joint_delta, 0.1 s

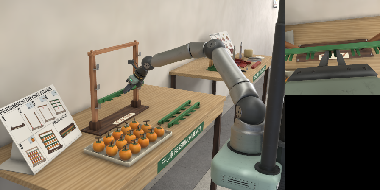R joints 49 55 54 77 -55 31 15, 769 -202 181, 64 0 -77, 0 -100 0, 25. Torso joints 502. Base. Camera -226 1328 714, 48 -83 -29, -86 -50 0

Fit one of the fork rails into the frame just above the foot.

R479521497460502511488475 B500500500
